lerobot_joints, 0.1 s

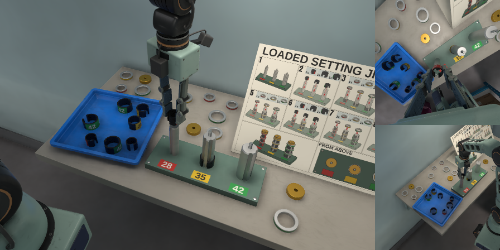R joints 30 13 2 116 -1 51 1, 390 -195 171, 0 0 -100, -48 -88 0, 30. Torso joints 347. Base. Camera -133 -333 653, 70 14 -70, 22 -98 2
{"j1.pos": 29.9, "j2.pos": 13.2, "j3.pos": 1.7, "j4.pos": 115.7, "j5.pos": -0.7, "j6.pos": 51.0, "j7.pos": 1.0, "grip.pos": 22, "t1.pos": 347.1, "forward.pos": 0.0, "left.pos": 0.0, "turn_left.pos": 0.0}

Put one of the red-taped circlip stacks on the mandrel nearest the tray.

{"j1.pos": 29.8, "j2.pos": 13.6, "j3.pos": 1.6, "j4.pos": 116.6, "j5.pos": -0.8, "j6.pos": 49.2, "j7.pos": 1.0, "grip.pos": 0, "t1.pos": 347.2, "forward.pos": 0.0, "left.pos": 0.0, "turn_left.pos": 0.0}
